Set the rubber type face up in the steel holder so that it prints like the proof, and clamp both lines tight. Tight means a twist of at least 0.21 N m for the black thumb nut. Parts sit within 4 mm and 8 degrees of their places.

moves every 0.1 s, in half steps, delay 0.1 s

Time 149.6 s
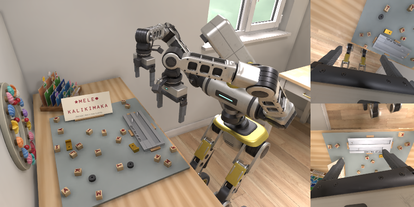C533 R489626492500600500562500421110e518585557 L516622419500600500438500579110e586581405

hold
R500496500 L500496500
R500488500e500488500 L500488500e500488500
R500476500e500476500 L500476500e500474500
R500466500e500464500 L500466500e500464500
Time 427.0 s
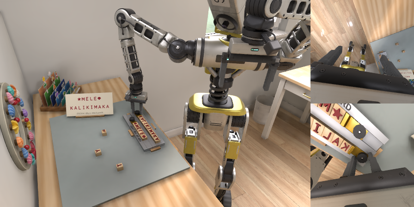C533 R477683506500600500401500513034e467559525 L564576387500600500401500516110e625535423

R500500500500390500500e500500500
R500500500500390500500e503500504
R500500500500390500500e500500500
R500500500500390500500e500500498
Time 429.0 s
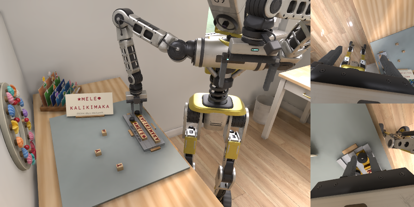C533 R477683507500600500599500517034e465558520 L564576387500600500401500516110e625535423

R500500500500500500500
hold
R500500500500502500500
R500500500500516500500
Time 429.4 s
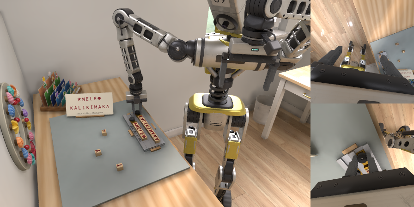C533 R477683507500600500599500516026e465559521 L564576387500600500401500516110e625535423

R500500500500536500500
R500500500500566500500
R500500500500590500500
R500500500500600500500
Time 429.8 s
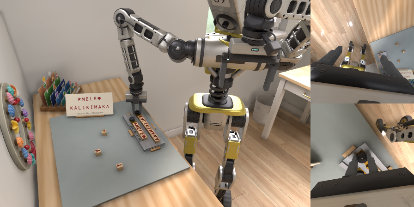C533 R477683507500600500599500489026e467559524 L564576387500600500401500516110e625535423

R500500500500602500500
R498500500500604500500e528516550
R498500500500604500500
R498500500500602500500
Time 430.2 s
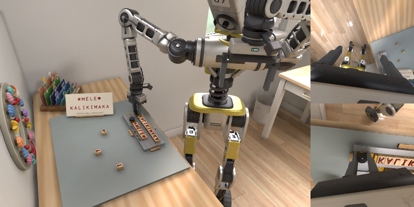C533 R477683506500600500564500423026e471562533 L564576387500600500401500516110e625535423

R498500500500602500500e535526552
R498500500500604500500e528520539
R498500500500604500500e514510518
R498500500500602500500e505500507
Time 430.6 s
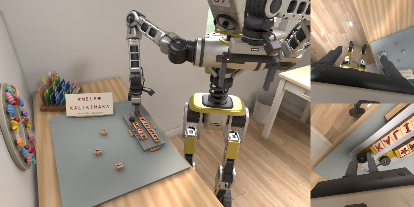C533 R477683506500600500491500400026e478567543 L564576387500600500401500516110e625535423

R498500500498602500500e500498498
R498500500498604500500e500498498
R498500502500604500500e502500502
R498500502500604500500e505502505
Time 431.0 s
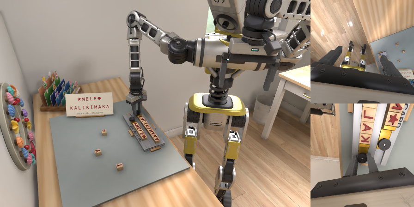C533 R477683506500600500424500435026e478567544 L564576387500600500401500516110e625535423

R500500502500604500500e500498500
R500500502500604500500e497496496
R500500502500602500500e500498500
R500500502500602500500e503500504
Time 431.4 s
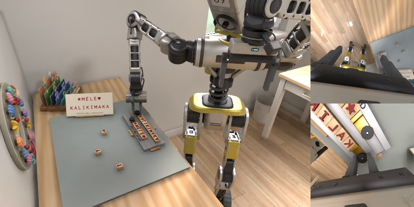C533 R477684506500600500400500507026e478567544 L564576387500600500401500516110e625535423

R500500502500604500500e500498500
R500500502500604500500e500498498
R500500502500604500500e503500504
R502500502500604500500e500500500
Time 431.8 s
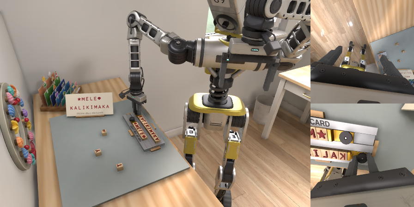C533 R477684506500600500433500575026e479567544 L564576387500600500401500516110e625535423

R502500502500604500500e497498496
R502500502500604498500e500498500
R502500502500600498500e503502504
R502500500500582498500e500500500
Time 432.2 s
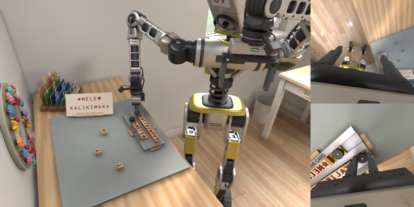C533 R477684506500600500505500600026e479567544 L564576387500600500401500516110e625535423

R502500500500560498500e497496496
R502500500500532498500
Re495496495
R502500500500502500500
